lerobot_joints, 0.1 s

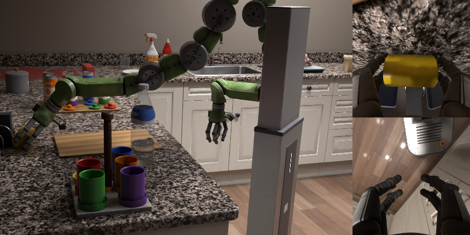R joints 1 -34 6 116 146 107 62, 247 -199 809, 0 0 -100, 12 99 0, 40, tips 18 -28 147, 18 28 146, -18 28 146, -18 -28 146. L joints 33 30 21 36 11 -53 -70, 664 594 942, 52 40 -76, -60 80 0, 114, tips 19 65 147, 18 -65 147, -18 -66 147, -18 66 146. Torso joints 825. Base. Camera -627 1679 1471, 49 -83 -26, -86 -51 3
{"right_j1.pos": 0.6, "right_j2.pos": -33.8, "right_j3.pos": 6.2, "right_j4.pos": 116.0, "right_j5.pos": 145.9, "right_j6.pos": 106.8, "right_j7.pos": 62.4, "right_grip.pos": 31, "right_thumb_x.pos": 18.4, "right_thumb_y.pos": -27.6, "right_thumb_z.pos": 146.6, "right_index_x.pos": 18.4, "right_index_y.pos": 28.1, "right_index_z.pos": 146.2, "right_middle_x.pos": -18.4, "right_middle_y.pos": 28.1, "right_middle_z.pos": 146.2, "right_ring_x.pos": -18.4, "right_ring_y.pos": -28.1, "right_ring_z.pos": 146.2, "left_j1.pos": 33.3, "left_j2.pos": 30.3, "left_j3.pos": 20.5, "left_j4.pos": 35.9, "left_j5.pos": 10.6, "left_j6.pos": -53.5, "left_j7.pos": -70.5, "left_grip.pos": 90, "left_thumb_x.pos": 18.8, "left_thumb_y.pos": 65.3, "left_thumb_z.pos": 146.8, "left_index_x.pos": 18.4, "left_index_y.pos": -64.7, "left_index_z.pos": 147.0, "left_middle_x.pos": -18.4, "left_middle_y.pos": -65.5, "left_middle_z.pos": 147.0, "left_ring_x.pos": -18.4, "left_ring_y.pos": 65.7, "left_ring_z.pos": 146.5, "t1.pos": 824.7, "forward.pos": 0.0, "left.pos": 0.0, "turn_left.pos": 0.0}

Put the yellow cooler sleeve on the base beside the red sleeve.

{"right_j1.pos": 0.6, "right_j2.pos": -33.8, "right_j3.pos": 6.2, "right_j4.pos": 116.0, "right_j5.pos": 145.8, "right_j6.pos": 106.9, "right_j7.pos": 62.4, "right_grip.pos": 32, "right_thumb_x.pos": 18.4, "right_thumb_y.pos": -27.8, "right_thumb_z.pos": 146.7, "right_index_x.pos": 18.4, "right_index_y.pos": 28.4, "right_index_z.pos": 146.3, "right_middle_x.pos": -18.4, "right_middle_y.pos": 28.4, "right_middle_z.pos": 146.3, "right_ring_x.pos": -18.4, "right_ring_y.pos": -28.4, "right_ring_z.pos": 146.3, "left_j1.pos": 33.3, "left_j2.pos": 30.2, "left_j3.pos": 20.6, "left_j4.pos": 36.0, "left_j5.pos": 10.6, "left_j6.pos": -53.5, "left_j7.pos": -70.4, "left_grip.pos": 89, "left_thumb_x.pos": 18.8, "left_thumb_y.pos": 63.2, "left_thumb_z.pos": 146.8, "left_index_x.pos": 18.4, "left_index_y.pos": -63.9, "left_index_z.pos": 147.0, "left_middle_x.pos": -18.4, "left_middle_y.pos": -64.7, "left_middle_z.pos": 147.0, "left_ring_x.pos": -18.4, "left_ring_y.pos": 64.2, "left_ring_z.pos": 146.4, "t1.pos": 824.7, "forward.pos": 0.0, "left.pos": 0.0, "turn_left.pos": 0.0}
